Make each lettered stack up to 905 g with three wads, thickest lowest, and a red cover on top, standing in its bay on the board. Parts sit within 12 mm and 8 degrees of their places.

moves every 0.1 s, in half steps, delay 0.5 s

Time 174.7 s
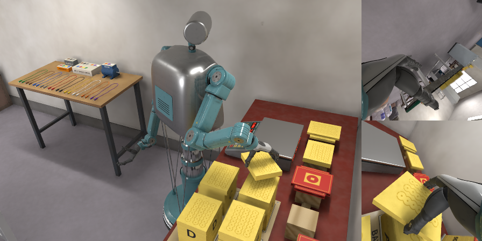C533 R570725504502600501598497518096t515482619i521612621m504611623e503713539 L385798620422461451532408523096t515512623i521394624m504394625e450730675

R403502444500526500500e485488497
R404502440500526502500e478476490
R407504435498528502500e478472484
R411514433498528502500e480470484
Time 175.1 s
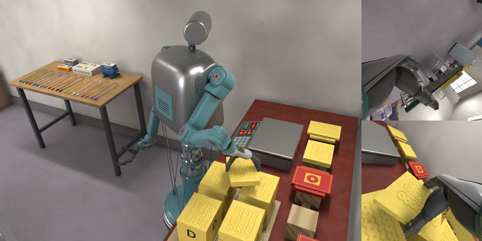C533 R546724492503600500600497496096t515482620i521612621m504611623e497713546 L385798620422461451532408523096t515512623i521394624m504394625e450730674

R417524431500526502500e476464482
R428534435500524502500e482466481
R441544443498520500500t498504501m501495501e494476481
R461552459498514500500
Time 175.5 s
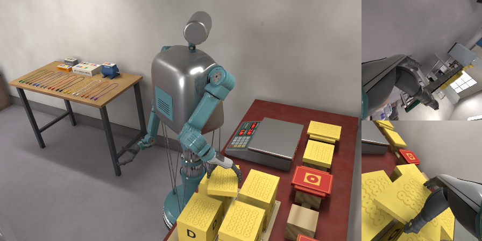C533 R525724480503600500597497476096t515483620i521612621m504611623e494708544 L385798620422461451532408523096t515512623i521394624m504394625e450730675

R478554474498508502500
R489546486498504502500
R496534493
R500520498
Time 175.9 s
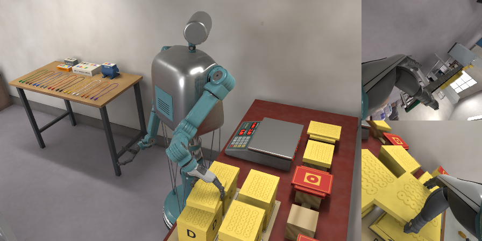C533 R509729468503600500591497460096t515483620i521612621m504611623e490703541 L385798620422461451532408523096t515512623i521394624m504394625e450730675

hold
hold
hold
hold
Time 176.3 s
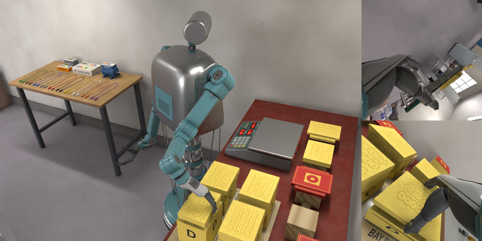C533 R503740461503600499588497453096t515483620i522612621m504611623e492702538 L385798620422461451532408523096t515512623i521394624m504394625e450730674

Rt503503501i500494502m500496501
Rt499501500i500498500m500499500
Rt499500500i500501500m500501500
Rt498499499i500502499m500502499
Rt499498499i500501499m500502499
Rt499497498i500503498m500502498
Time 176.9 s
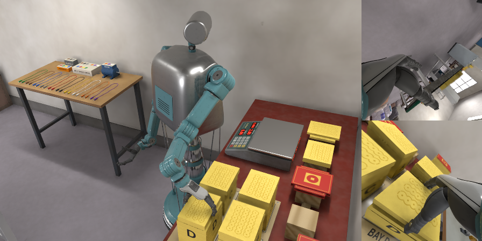C533 R503742461502600499588497453096t515483620i522612621m504611623e492702538 L385798620422461451532408523096t515512623i521394624m504394625e450730674

Rt499496498i500506495m500505496
Rt505489492i499508492m500510492
Rt499485487i499515484m500511491
Rt498490491i500512489m500510492
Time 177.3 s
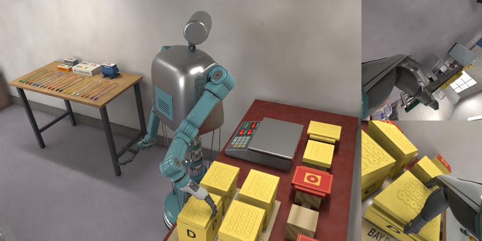C533 R503742461502600499588497453096t515481619i522615620m504613622e492702538 L385798620422461451532408523096t515512623i521394624m504394625e450730674

Rt498496495m500508493
Rt500498499i500502500m500505496
Rt501499499
Ri500499501
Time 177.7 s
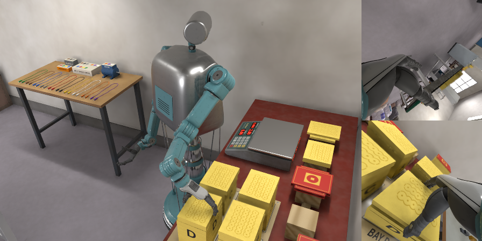C533 R503742461503600499588497453096t515475616i522618617m504618618e492702538 L385798620422461451532408523096t515512623i521394624m504394625e450730674

R502496500
R504482501
R511464504500496500500
R531450512500490500500
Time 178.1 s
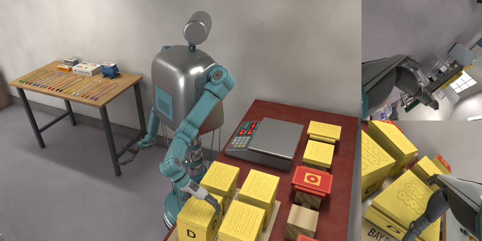C533 R503742461502600499588497453096t515464607i521631606m504629609e492702538 L385798620422461451532408523096t515512623i521394624m504394625e450730674

R557446519500482500500
R581460528500472500500
R599478535500466500500e523520493
R608494537500464500500e531526492
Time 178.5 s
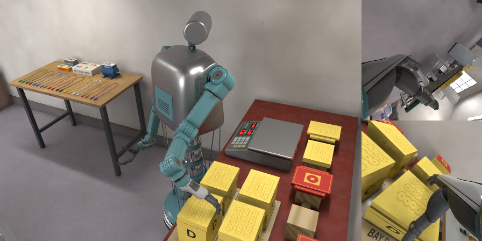C533 R504739461502600499588497453096t515464606i521629607m504630608e491702538 L385798620422461451532408523096t515512623i521394624m504394625e450730674

R608500537500464500500e533524491
R608502537500464498500e536520486
R608502537500464498500
R610502537500462500500
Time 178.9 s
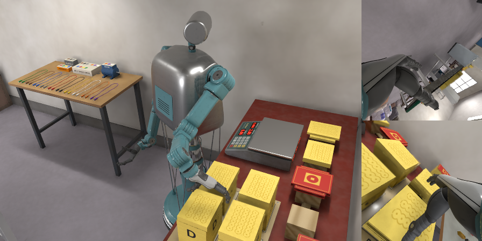C533 R517730466502600499595498468096t515464606i521630607m504630608e493703538 L385798620422461451532408523096t515512623i521394624m504394625e450730675

R610504539500462500500
R608502539500464498500
R608502537500464498500e537496470
R608502537500464500500e540490465
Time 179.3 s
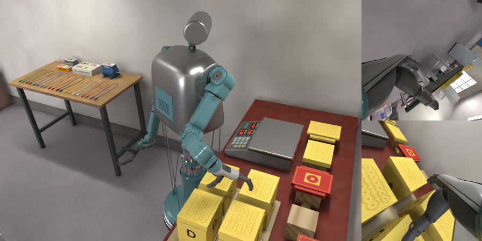C533 R540730474502600499600498494096t515464606i521630607m504630608e501708536 L385798620422461451532408523096t515512623i521394624m504394625e450730675

R606504538500464500500
R608504537502464498500
R608504537500464498500
R608502537500464498500
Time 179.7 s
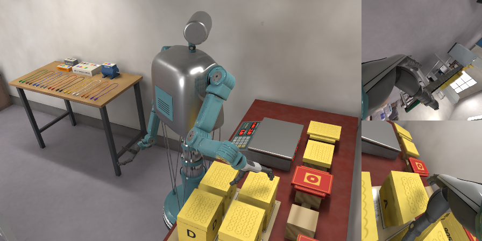C533 R564730482503600499598498522096t515464606i521630607m504630608e509709530 L385798620422461451532408523096t515512623i521394624m504394625e450730675

R608504537500464498500
R606512538500464498500
R603522536500464498500
R599538535500466498500
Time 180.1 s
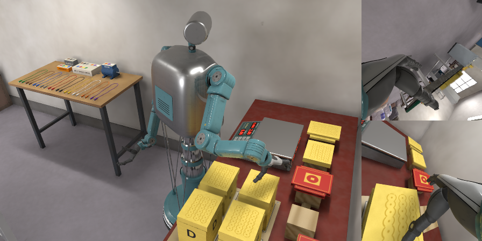C533 R584731489503600500590498544096t515464606i521630607m504630608e518708524 L385798620422461451532408523096t515512623i521394624m504394625e450730675

R595550534498470498500
R586556529498472498500
R575556526500476498500
R553554520500482500500
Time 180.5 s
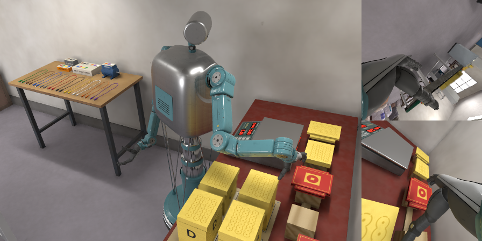C533 R607732498503600500574498567096t515464606i521630607m504630608e536705518 L385798620422461451532408523096t515512623i521394624m504394625e450730675

R535552511500488498500
R520544506500494498500
R509532504
R502518502
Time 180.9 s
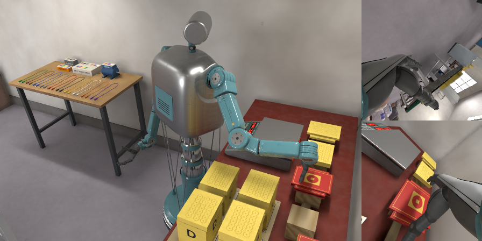C533 R629744505503600500555498584096t515464606i521630607m504630608e559701518 L385798620422461451532408523096t515512623i521394624m504394625e450730675

R500508500500500500500
hold
R500498500
R500500500t500503503i500497503m500497503
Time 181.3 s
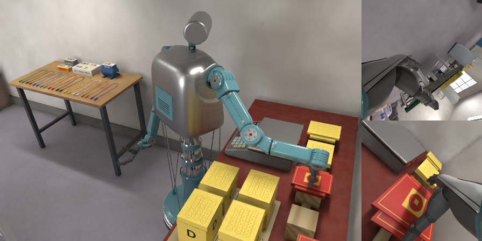C533 R636754508504600501548498588096t515464606i521630607m504630608e567700521 L385798620422461451532408523096t515512623i521394624m504394625e450730675

R500504502t500505505i500495505m500495505
R500508502500498498500i500495505
R501510504t500504503i500494504m500494504
R503506504502500500500t500503502i500496503m500496503
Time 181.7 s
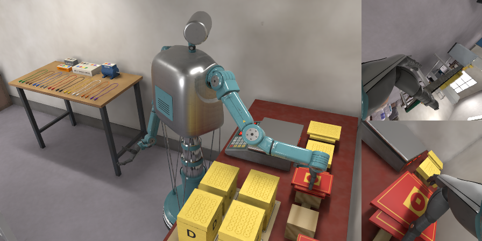C533 R636755508504600501548498588096t515464606i521630607m504630608e567700521 L385798620422461451532408523096t515512623i521394624m504394625e450730675

R506502509t500503502i500497502m500497502
R509500516t500502502
R510500520t500499499i500498501
R510500520t500502501i500496502m500498501
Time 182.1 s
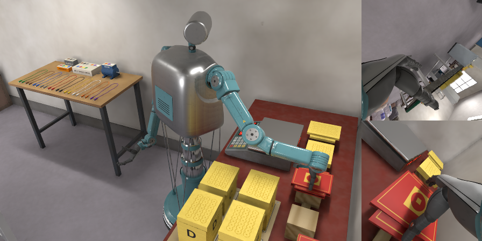C533 R636757508505600500547497588096t515468611i521625612m504626613e567700522 L385798620422461451532408523096t515512623i521394624m504394625e450730675

R510500518t500506503i500494502m500496501
R510500518i500495502
Rt500502501i500499501m500499501
hold
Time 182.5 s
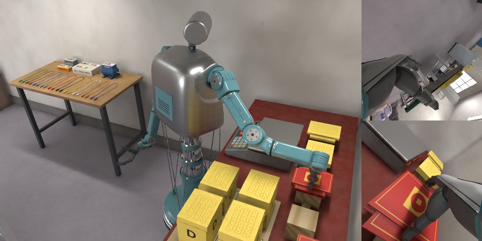C533 R638757511504600501547497588096t515471613i521621614m504622615e568701522 L385798620422461451532408523096t515512623i521394624m504394625e450730675

R500502500t500500501i500498501m500499501
Rt500502501i500497502m500497502
Rt500502501
Rt500501500
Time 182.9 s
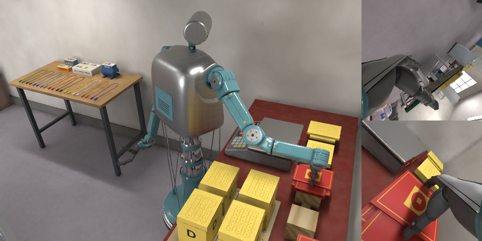C533 R640757515504600501547497588096t515476616i521616617m504619616e568702524 L385798620422461451532408523096t515512623i521394624m504394625e450730675

R500504500498500500500t500502501i500497502
R500512500495500503500m500498501
R500514502493500504500t500503502i500495503m500497502
R500512500495500503500t500502501
hold
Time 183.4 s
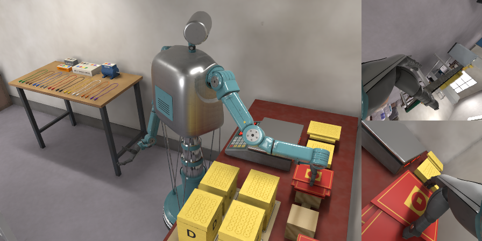C533 R640757515505600501547497588096t515476616i521616618m504617618e568702524 L385798620422461451532408523096t515512623i521394624m504394625e450730675

hold
hold
hold
hold
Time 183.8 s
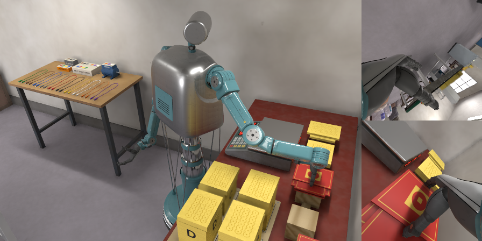C533 R640758515504600498547500588096t515477617i521617618m504617619e568703524 L385798620422461451532408523096t515512623i521394624m504394625e450730675

hold
R498490500
R496468499
R490442490500506500500
R478424480500512500500t498501500i500497501m500499500
R457420468500520500500
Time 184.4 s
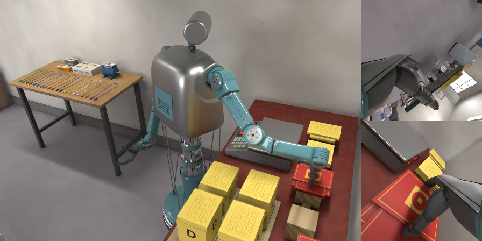C533 R640758515503600498547501588096t516478617i521616619m504616620e568703524 L385798620422461451532408523096t515512623i521394624m504394625e450730675

R440426455502528500500t499504501i500495502m500497501
R430434445502532500500
R425442442500534500500
R422460440500536500500
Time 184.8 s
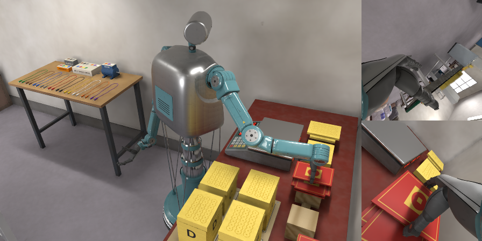C533 R638750513503600497550501587096t516478617i521615619m504615620e563701521 L385798620422461451532408523096t515512623i521394624m504394625e450730675

R420476439500536500500
R420488439500536502500
R420492439500536502500
R420494439500538500500
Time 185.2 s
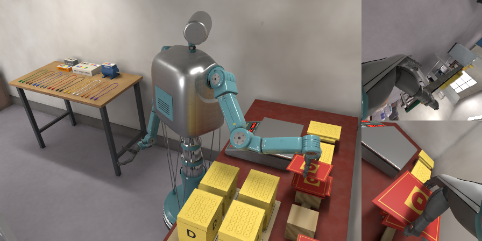C533 R627736505503600498564500577096t515479617i521615619m504615620e553702518 L385798620422461451532408523096t515512623i521394624m504394625e450730675

R420494437500538500500
R420494437500536500500
R420494439500536500500
R420494439500538500500
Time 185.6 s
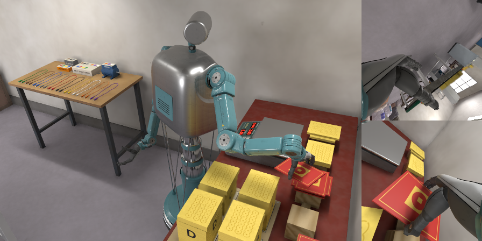C533 R610729492502600497582500557096t515480618i521614619m504614620e539704517 L385798620422461451532408523096t515512623i521394624m504394625e450730675

R420494439500538500500
R420496437500536500500
R420498437500536500500e472492504
R420500439498538500500t501502501e476492503
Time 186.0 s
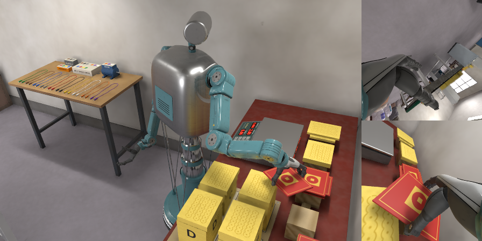C533 R593728479502600497595499532096t515480618i521614620m504614620e527704519 L385798620422461451532408523096t515512623i521394624m504394625e450730675

R420500439498538500500e476488501
R420500439500538500500
R420500439500536500500
R425504442498534500500
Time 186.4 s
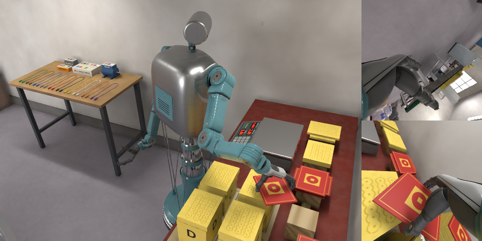C533 R576727465501600497600499505096t515480618i521614620m504614620e519702520 L385798620422461451532408523096t515512623i521394624m504394625e450730675

R432512447498532500500
R449530461498524500500
R471542477498514500500
R486542491500506502500
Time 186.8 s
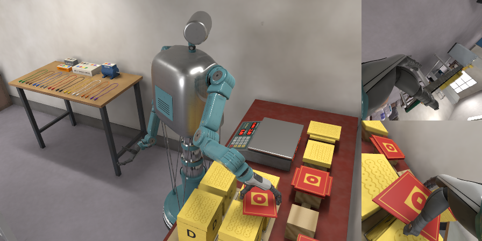C533 R556727450501600497596498473096t516480618i521614620m504614621e512698520 L385798619422461451532408523096t515512623i521394624m504394625e450730675

R495532495500502502500
R500518498t499502501
hold
hold
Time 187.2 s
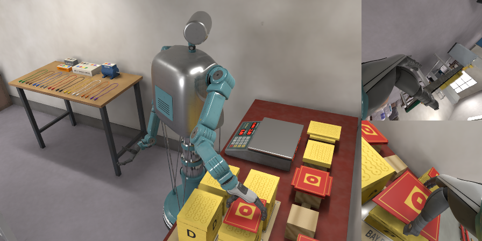C533 R544730441501600496590498456096t516480618i521614620m504614621e511696519 L385798620422461451532408523096t515512623i521394624m504394625e450730675

Rt499502501i500497501
Rt500501500i500499500m500499500
Rt500499500i500501500m500501500
Rt500499499i500502499m500502499
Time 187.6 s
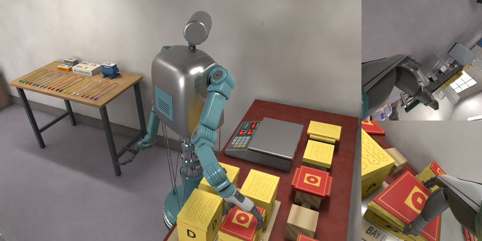C533 R542737440500600496588498453096t516480618i521614620m504614621e512698519 L385798620422461451532408523096t515512623i521394624m504394625e450730675

Rt501498499i500502499m500502499
Rt501497498i500502498m500503498
Rt502494496i500506495m500506495
Rt497489492i500511491m500510492
Rt499489491i500512490m500512490
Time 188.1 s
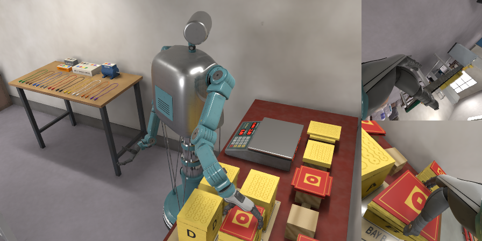C533 R542737440500600496588499453096t515478618i521615619m504615620e512698519 L385798620422461451532408523096t515512623i521394624m504394625e450730675

hold
hold
Rt500499499
hold
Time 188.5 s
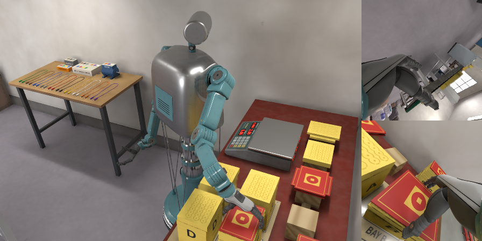C533 R542737440500600496588498453096t517474615i521619616m504620617e512698519 L385798620422461451532408523096t515512623i521394624m504394625e450730675

hold
R500496500
R502482502
R506466509500498500500
R522456526500492500500
R542456546500484500500e497516513
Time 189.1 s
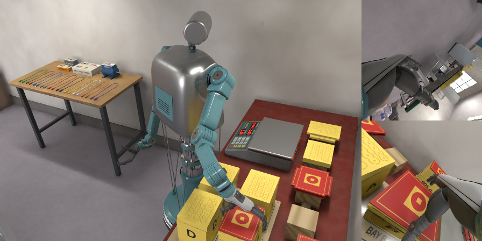C533 R542737440500600496588498453096t515464607i521629607m504630608e512698519 L385798620422461451532408523096t515512623i521394624m504394625e450730675

R560472565500476500500
R571490577502472500500
R571500579502472500500
R566500572502474500500
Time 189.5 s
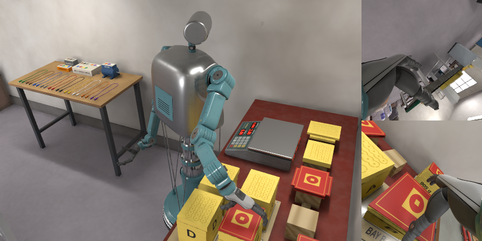C533 R543732441500600496589498454096t515464607i521629607m504630608e510697520 L385798620422461451532408523096t515512623i521394624m504394625e450730675

R556500562502478500500
R545500550502482500500
R526502527502488498500
R508500509
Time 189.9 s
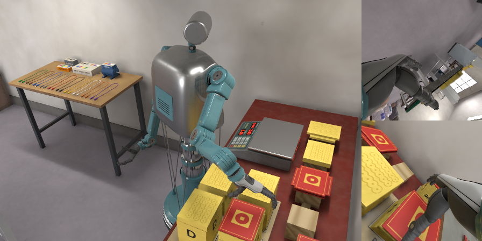C533 R557727455500600496596499470096t515464607i521630607m504630608e511704524 L385798620422461451532408523096t515512623i521394624m504394625e450730675

hold
hold
B501501500
B506504497
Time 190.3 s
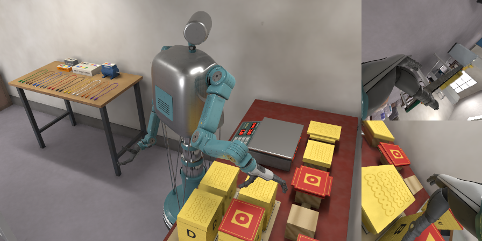C533 R567727467500600496599499484096t515464607i521630607m504630608e512707526 L385798620422461451532408523096t515512623i521394624m504394625e450730675

B516510492
B527517487
B537523482
B545528479
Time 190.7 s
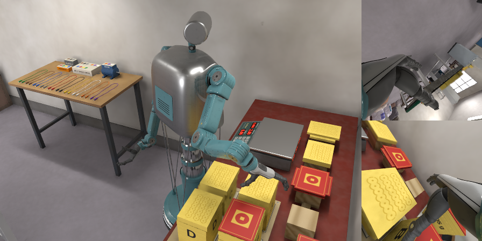C533 R568727468501600497599498486096t515464607i521630607m504630608e512707527 L385798620422461451532408523096t515512623i521394624m504394625e450730675

B550531476
B552532475
B552532475
B550531476
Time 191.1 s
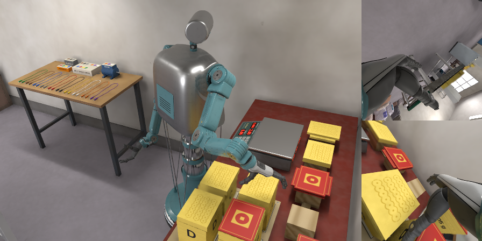C533 R567727475502600497599498483096t515464607i521630607m504630608e514707538 L389798632421461453532408522096t515512623i521394624m504394625e457730688

B544528479
B536523482
B527517487
B517510492
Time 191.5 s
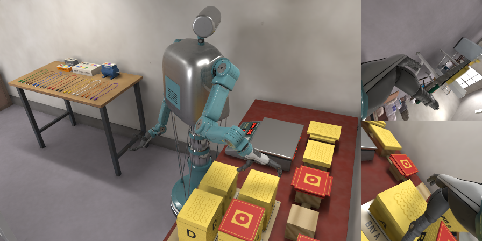C533 R567727491501600497597498477096t515464607i521630607m504630608e518707555 L400798659418461458534408520096t515512623i521394624m504394625e470730708

hold
hold
hold
hold
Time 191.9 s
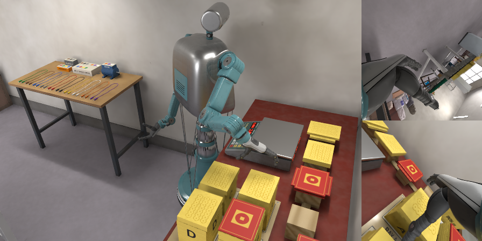C533 R569726510501600496595498470096t515464607i521630607m504630608e524707577 L414798689415461464535408517096t515512623i521394624m504394625e488730734

hold
hold
hold
R522504517500492500500
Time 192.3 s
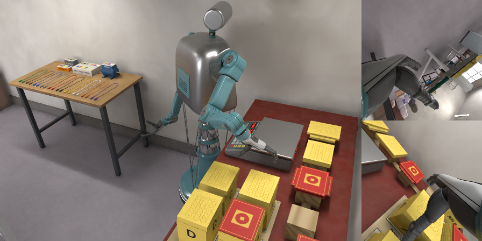C533 R569727511501600496595498469096t515464607i521630607m504630608e525707579 L416798692415461465535408517096t515512623i521394624m504394625e489730736

R547508537500484500500
R568512553500478500500
R578514562500474500500
R584516566502472499500
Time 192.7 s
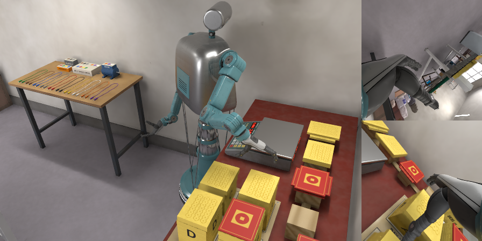C533 R569727511501600497595498469096t515464607i521630607m504630608e525707579 L416798692415461465535408517096t515512623i521394624m504394625e489730736

R587516567502472499500
R587516567500470500500e537522502
R587516567500470500500
R587514569502470499500
